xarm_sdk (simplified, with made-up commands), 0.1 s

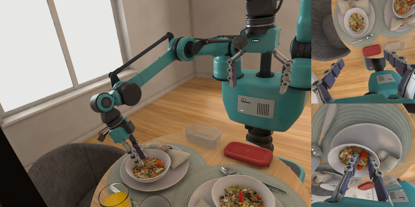R 737 -201 816, -21 30 -93, -87 -49 4, 28. L 567 147 1082, 0 0 -100, 0 -100 0, 116. Camera 1150 330 1328, -65 -64 -41, -65 75 -14
right.set_servo_cartesian([737.0, -201.5, 816.2, 177.7, 21.2, -61.6])
right.set_gripper_position(207)
left.set_servo_cartesian([567.2, 146.6, 1082.3, -179.9, 0.1, 0.0])
left.set_gripper_position(850)

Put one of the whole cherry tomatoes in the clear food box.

right.set_servo_cartesian([736.5, -200.5, 813.2, 177.6, 21.1, -61.7])
right.set_gripper_position(203)
left.set_servo_cartesian([567.0, 146.7, 1082.4, -180.0, 0.1, 0.0])
